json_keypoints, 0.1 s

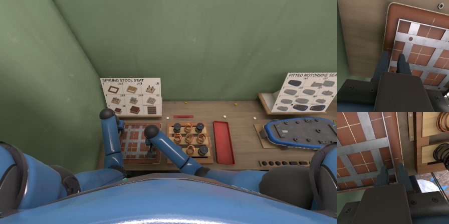R 344 84 140, 0 0 -100, 0 -100 0, 22. L 444 333 141, 0 0 -100, 1 -100 0, 22. Base. Head 0 58. Camera 99 0 947, 53 0 -85, 0 -100 0
{"right": {"points": [344.4, 84.4, 260.1, 344.3, 105.6, 140.1, 344.4, 63.2, 140.1]}, "left": {"points": [443.8, 332.6, 260.9, 443.7, 311.5, 140.9, 443.4, 353.9, 140.9]}, "base": [0.0, 0.0, 0.000], "head": [0.001, 1.012]}

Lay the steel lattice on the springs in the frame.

{"right": {"points": [344.4, 84.5, 247.1, 344.3, 105.6, 127.0, 344.4, 63.2, 127.1]}, "left": {"points": [443.4, 332.2, 247.4, 443.4, 311.1, 127.4, 443.0, 353.5, 127.4]}, "base": [0.0, 0.1, 0.000]}
